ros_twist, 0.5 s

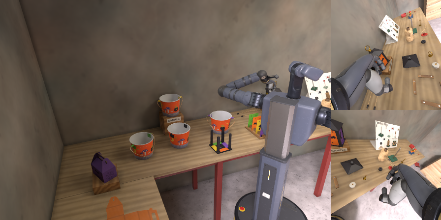R 514 -149 293, -2 21 -98, 100 9 0, 16, tips 18 25 106, 17 68 108, 6 44 74, -10 40 66, -21 40 59. L 462 270 289, 10 -20 -98, -99 0 -10, 15, tips 17 -25 106, 18 -68 108, 6 -44 74, -10 -41 66, -22 -39 59. Base. Camera -1422 -397 1063, 63 65 -43, 69 -72 -7

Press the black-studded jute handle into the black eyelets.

right_twist: {linear: {x: 0.001, y: 0.001, z: 0.001}, angular: {x: 0.00, y: 0.00, z: 0.00}}
right_gripper: {position: 0.015}
right_thumb: {thumb_x: 0.000, thumb_y: 0.000, thumb_z: 0.000}
right_index: {index_x: 0.000, index_y: 0.000, index_z: 0.000}
right_middle: {middle_x: 0.000, middle_y: 0.000, middle_z: 0.000}
right_ring: {ring_x: 0.000, ring_y: 0.000, ring_z: 0.000}
right_little: {little_x: 0.000, little_y: 0.000, little_z: 0.000}
left_twist: {linear: {x: -0.002, y: 0.002, z: -0.001}, angular: {x: 0.00, y: 0.00, z: 0.00}}
left_gripper: {position: 0.016}
left_thumb: {thumb_x: 0.000, thumb_y: 0.000, thumb_z: 0.000}
left_index: {index_x: 0.000, index_y: 0.000, index_z: 0.000}
left_middle: {middle_x: 0.000, middle_y: 0.000, middle_z: 0.000}
left_ring: {ring_x: 0.000, ring_y: 0.000, ring_z: 0.000}
left_little: {little_x: 0.000, little_y: 0.000, little_z: 0.000}
cmd_vel: {linear: {x: -0.001, y: 0.000}, angular: {z: 0.503}}
